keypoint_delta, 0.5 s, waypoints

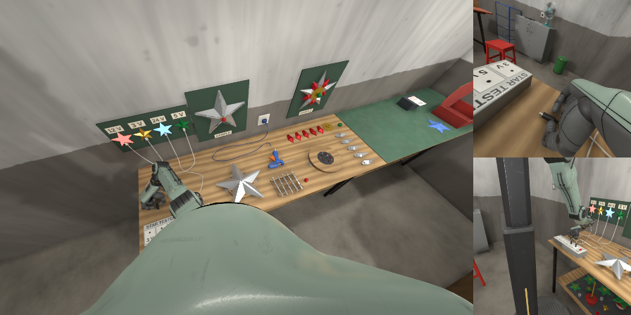R -460 914 283, 12 96 -25, -90 0 -45, 10, tips 22 36 128, 24 77 131, 8 52 89, -13 48 80. Base. Camera 916, 0 83 56, 100 0 0

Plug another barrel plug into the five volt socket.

R501507499496500498504500502t499501500i500498500m500500500r500500500
